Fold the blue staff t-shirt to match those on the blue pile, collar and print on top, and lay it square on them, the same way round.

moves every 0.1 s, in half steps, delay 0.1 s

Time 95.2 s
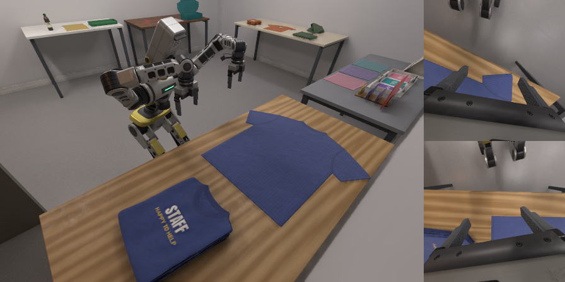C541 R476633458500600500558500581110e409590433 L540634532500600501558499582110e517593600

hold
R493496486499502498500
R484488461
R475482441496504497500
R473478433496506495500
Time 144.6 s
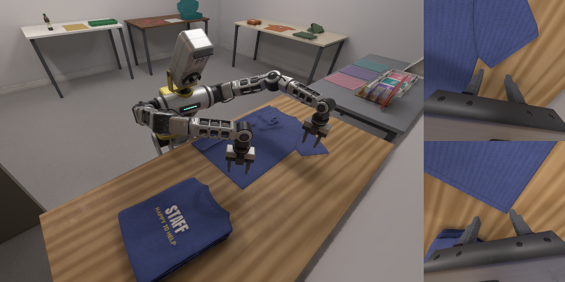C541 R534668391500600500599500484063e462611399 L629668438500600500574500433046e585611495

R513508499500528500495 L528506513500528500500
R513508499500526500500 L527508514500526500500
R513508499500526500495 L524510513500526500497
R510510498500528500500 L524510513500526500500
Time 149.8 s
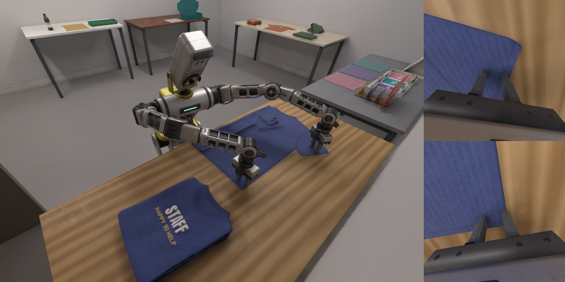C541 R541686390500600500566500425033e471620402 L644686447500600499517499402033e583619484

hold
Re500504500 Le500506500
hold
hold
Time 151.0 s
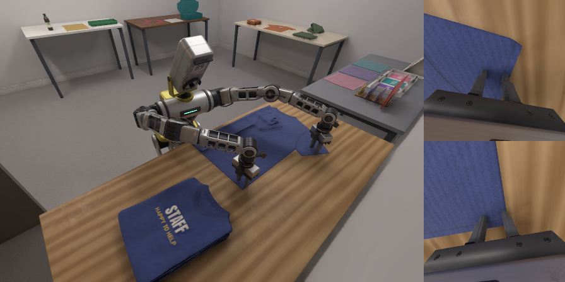C541 R541686390500600500566500425033e471623403 L644686447500600499518499402033e582621484

hold
Re500504500 Le500508500
hold
hold
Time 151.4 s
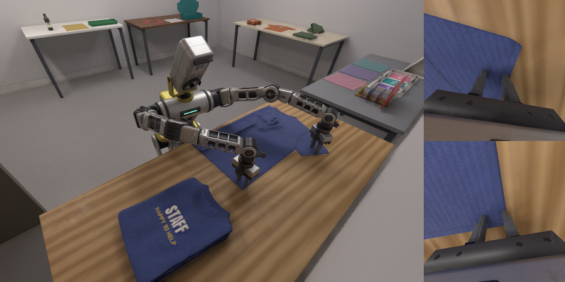C541 R541686390500600500566500425033e471623403 L644686447500600499517499402033e582622484

hold
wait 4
R500502500 L500502500
R500504500 L500506500
R500506500 L500508500
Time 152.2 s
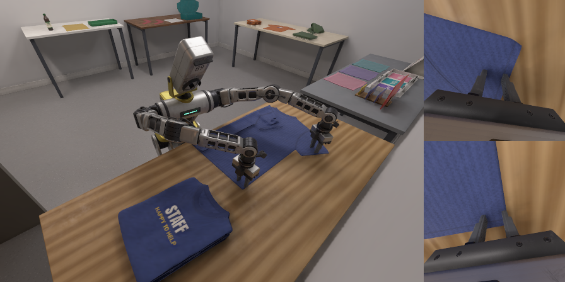C541 R541686390500600500566500425033e471623403 L644686447500600499517499402033e582622484

R500506500 L500510500
L500510500
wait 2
L500508500501500502500
hold
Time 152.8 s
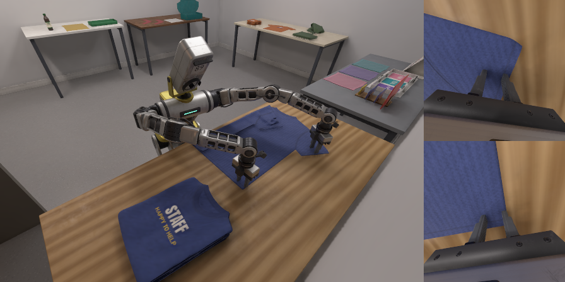C541 R541686390500600500566500425033e471623403 L644686447501600499518499402033e582622484

hold
hold
R500506500500500500492 L500508500500500500492
hold
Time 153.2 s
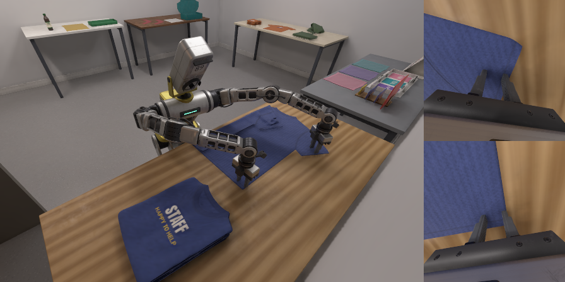C541 R541686390500600500566500425033e471623403 L644686447500600500517499402032e582623483

hold
hold
R502506499498500501494 L500508500501500502494
hold
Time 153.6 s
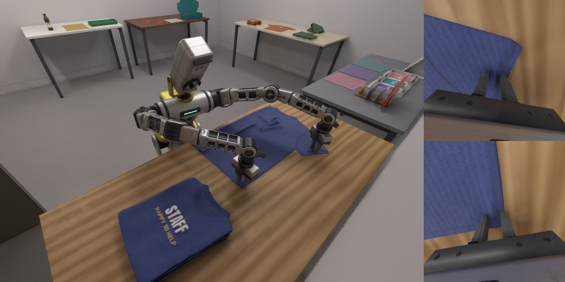C541 R541686390500600500566500425019e470623403 L644686447501600500518499402019e582622484

R502506499500500500493 L500510500500500500493
hold
R502506499500500500495 L500508500501500502495
hold
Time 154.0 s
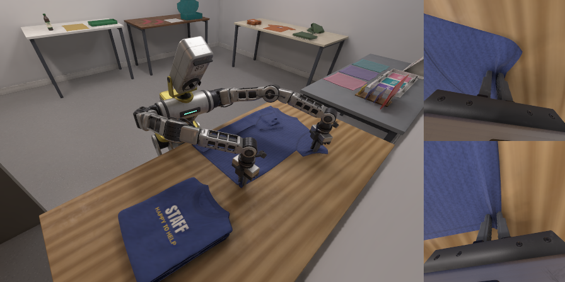C541 R541686390500600500566500425006e471623403 L644686447501600499518499402006e582622484

R501506497500500500495 L500508500501500502495
hold
L500510500
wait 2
R498496501 L497494504500498500500
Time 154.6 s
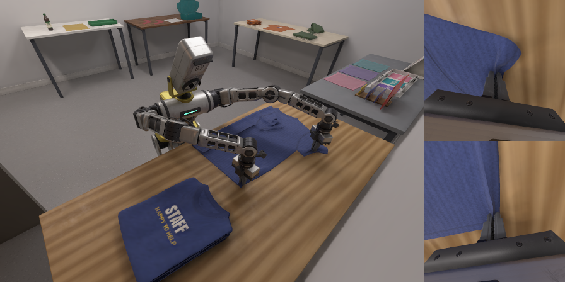C541 R541686390500600500566500425004e471623403 L644686447500600500518500402003e582623483

R497486504497500499500 L496476506499494498500e499474522
R495480504496500497500 L494462510496492497500e500464533
R494476505496500497500 L493456512496494497500e499464536
R494476505496500497500 L491456513496494497500e497464537
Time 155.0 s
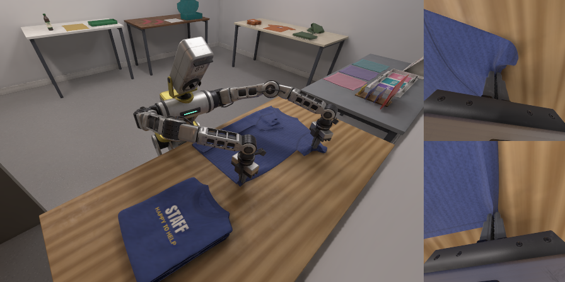C541 R540683390501600498566498425004e469621403 L643681448502600498521498402003e582618487

R494478507496500495500 L487456515497492499500e496466539
R493478508496500495500 L485454516497490499500e495468542
R491478509496500495500 L484454518496490497500e495468546
R491480509494500496500 L483456521496490497500e494472554
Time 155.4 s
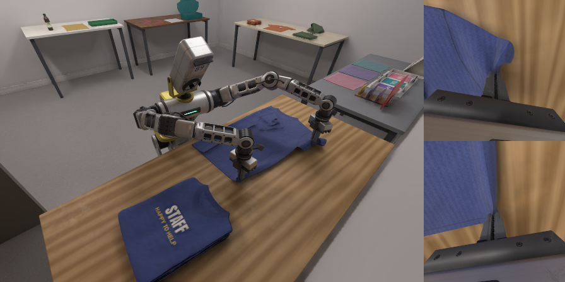C541 R539678392504600495566493425004e466616402 L640671451503600496527495404003e582611496

R490482511493500494500 L482458522494488496500e494474558
R488482512492502493500 L479458525492486497500e494478567
R486484513492500493500 L476454529492484497500e491480570
R487484515490500494500 L473454532492482497500e485478571
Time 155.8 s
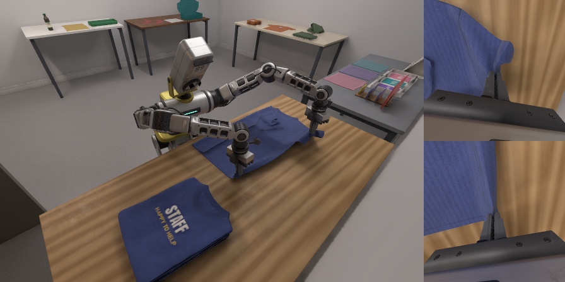C541 R537674394509599490565486425004e461611402 L636662456507599492535490407003e580605508

R487486515490500494500 L470458534491482495500e480476569
R485488516492500493500 L468464540491482495500e476480571
R484490517492500493500 L466470540491482495500e474486572
R484490517492500493500 L467476542490482498500e474492572
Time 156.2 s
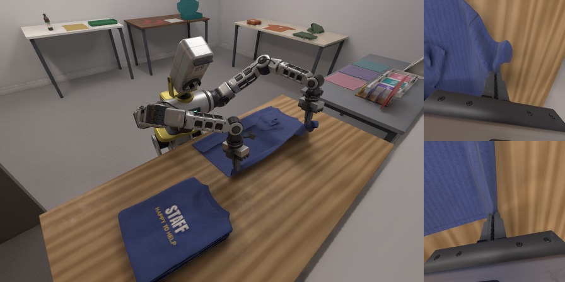C541 R533671398514598484564479426004e456605402 L630653464512598486547482413003e576601524

R484492518490500494500 L465480543490482498500
R483494519490500494500 L464484546488482497500
R481494520491500491500 L460486547488482497500
R481496520491500491500 L459488548488484497500e460508574
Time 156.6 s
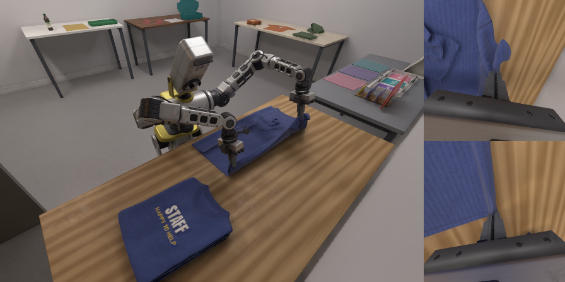C541 R530670402519595477563470428004e451600403 L622649473517596480557474422003e570600540

R483498519492500493500 L459490548489482496500
R484498518490500494500 L460496547489482496500
R483498519490500494500 L462502547488482499500
R483502519490500494500 L461510545489482501500e449510555
